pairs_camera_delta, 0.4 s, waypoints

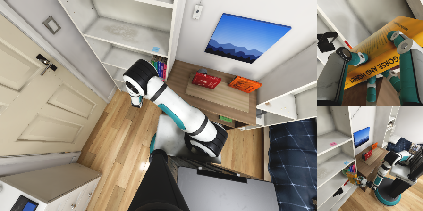R -124 -217 919, 12 -78 61, 98 17 2, 33, tips 0 -20 144, 61 -21 152, 12 23 146, -13 23 147, -62 -21 152. Base. Camera 904, 0 -36 -93

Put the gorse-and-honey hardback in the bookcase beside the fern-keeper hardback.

position x=-27 y=-18 z=+16 rotation rx=+5.8 ry=+3.2 rz=-4.7 grip=-15 thumb thumb_x=+0 thumb_y=+24 thumb_z=-16 index index_x=-9 index_y=+12 index_z=+0 middle middle_x=-9 middle_y=-24 middle_z=-14 ring ring_x=+10 ring_y=-26 ring_z=-15 little little_x=+10 little_y=+13 little_z=+0 | base forward=+0 left=+0 turn_left=+0.0
